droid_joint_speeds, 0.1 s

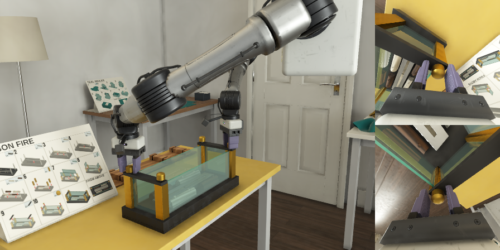R joints 67 53 -123 127 43 -62 -123, 277 -241 976, 0 0 -100, 54 -84 0, 37. L joints 59 19 -87 71 65 -74 145, 555 87 976, 0 0 -100, 100 1 0, 37. Torso joints 576. Base. Camera 74 1080 1369, 27 -94 -23, -96 -27 -3

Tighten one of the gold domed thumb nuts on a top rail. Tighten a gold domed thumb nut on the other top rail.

[0.00, 0.00, 0.01, 0.00, 0.01, 0.00, -0.01, 1.00, 0.00, 0.00, 0.00, -0.01, 0.00, 0.00, 0.00, 0.98, 0.000, 0.000, 0.000, 0.00]
